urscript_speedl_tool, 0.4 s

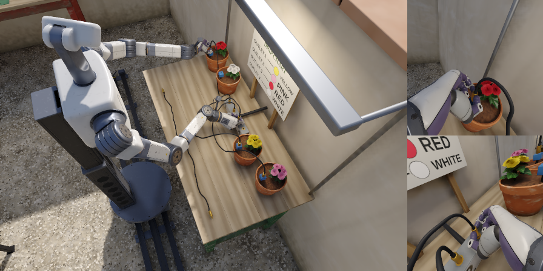R 209 1224 831, 62 57 54, 68 -5 -73, 2, tips 19 34 107, 19 58 108, 7 45 63, -10 43 57, -20 38 54. L 53 1117 1267, 77 61 16, 13 9 -99, 1, tips 20 -35 106, 18 -58 108, 7 -43 66, -9 -40 59, -20 -38 54. Base. Camera 1285, 0 86 50, 100 0 0

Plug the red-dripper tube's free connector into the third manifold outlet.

speedl(in_tool([-0.022, -0.003, 0.017, -0.03, -0.12, -0.07]), a=5) # right
rq_move(254) # right
set_thumb([0.000, 0.000, 0.000]) # right
set_index([0.000, 0.000, 0.000]) # right
set_middle([0.000, 0.000, 0.000]) # right
set_ring([0.000, 0.000, 0.000]) # right
set_little([0.000, 0.000, 0.000]) # right
speedl(in_tool([-0.018, 0.005, 0.021, 0.07, -0.16, 0.08]), a=5) # left
rq_move(255) # left
set_thumb([0.000, 0.000, 0.000]) # left
set_index([0.000, 0.000, 0.000]) # left
set_middle([0.000, 0.000, 0.000]) # left
set_ring([0.000, 0.000, 0.000]) # left
set_little([0.000, 0.000, 0.000]) # left
set_base([0.000, 0.000, 0.000])
